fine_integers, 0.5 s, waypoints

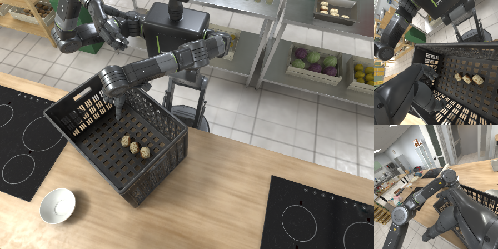R 324 -48 594, -22 83 -52, 97 22 -5, 96, tips 15 -12 123, 21 106 124, 4 106 125, -13 107 122, -28 104 102. L 505 -58 363, 38 -8 -92, 83 48 30, 65, tips 15 -6 124, 24 -86 125, 7 -86 125, -10 -40 66, -22 -39 59. Camera 892 339 1134, -46 -14 -87, -31 95 1
32421,-4781,59402,-13994,-17047,-7292,9600,1494,-1202,12307,2111,10563,12425,394,10632,12533,-1255,10667,12163,-2814,10435,10223,50466,-5815,36334,14245,23641,1795,6505,1518,-636,12407,2396,-8637,12526,653,-8644,12526,-1020,-3999,6565,-2158,-3933,5928

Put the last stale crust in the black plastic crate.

32411,-4780,59404,-14000,-17064,-7292,9600,1492,-1200,12307,2112,10562,12425,393,10631,12533,-1256,10666,12164,-2815,10434,10224,50487,-4727,40299,14031,23661,1483,6494,1525,-645,12410,2391,-8606,12519,647,-8622,12526,-1024,-3990,6564,-2134,-3936,5931
